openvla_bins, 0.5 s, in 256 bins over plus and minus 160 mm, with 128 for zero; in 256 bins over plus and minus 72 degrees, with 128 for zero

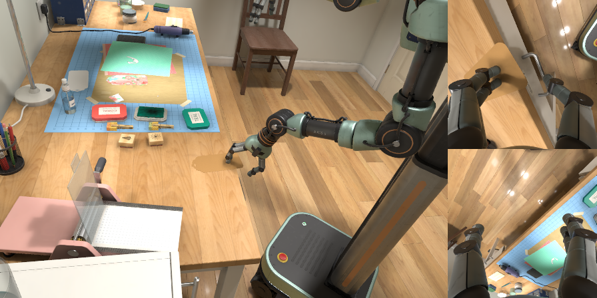R 159 -544 1327, -13 75 65, -57 48 -67, 126, tips 0 -75 146, 12 74 147, -12 74 147. L 57 57 1118, -48 57 67, 81 57 9, 70, tips 0 44 146, 12 -43 146, -12 -43 146. Camera 1508, 13 -75 -65

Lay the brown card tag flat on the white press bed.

128 128 128 128 128 128 255 128 128 128 128 128 128 128 128 128 135 122 125 128 128 128 141 128 128 128 128 128 129 128 129 128
